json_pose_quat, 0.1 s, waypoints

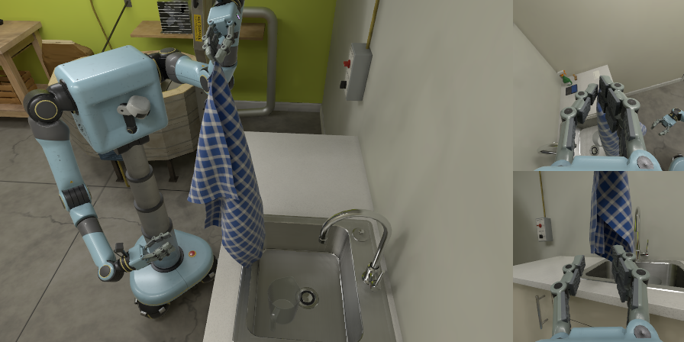R 498 -112 1050, 35 86 36, 93 -37 0, 39. L 615 72 1691, 62 -69 -38, -79 -54 -29, 2. Camera 1243 -339 2031, -56 47 -68, 65 76 -1
{"right": {"position": [0.498, -0.112, 1.050], "rotation": [0.462, -0.468, -0.316, -0.684], "gripper": 0.039}, "left": {"position": [0.615, 0.072, 1.691], "rotation": [0.143, 0.694, -0.457, 0.538], "gripper": 0.002}}

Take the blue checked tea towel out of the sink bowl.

{"right": {"position": [0.499, -0.110, 1.049], "rotation": [0.460, -0.470, -0.316, -0.684]}, "left": {"position": [0.614, 0.071, 1.692], "gripper": 0.005}}
